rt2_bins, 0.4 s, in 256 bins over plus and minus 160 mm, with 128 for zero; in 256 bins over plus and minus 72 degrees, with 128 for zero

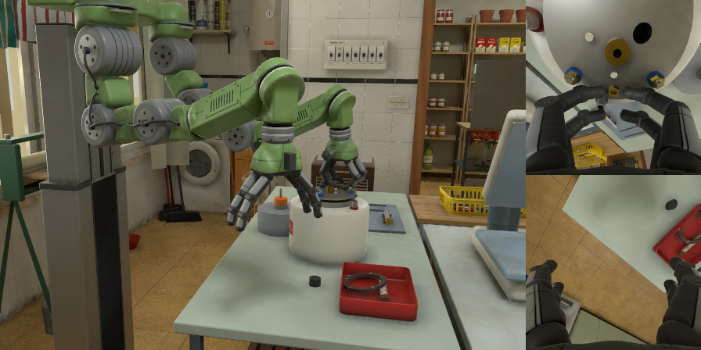R 506 -376 229, 0 1 -100, 76 66 0, 126, tips 19 -85 140, 18 85 140, -18 85 140, -18 -85 140. L 621 123 177, 10 16 -98, -87 49 -1, 20, tips 18 18 130, 18 -18 130, -18 -18 130, -18 18 130. Base. Camera 646 -1236 503, -19 96 -21, 98 19 1

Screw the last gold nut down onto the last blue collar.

0 128 128 128 128 128 128 0 128 128 128 128 128 128 128 128 128 128 128 128 128 128 128 128 128 128 234 128 124 128 128 132 128 128 132 128 128 124 129 128 128 128
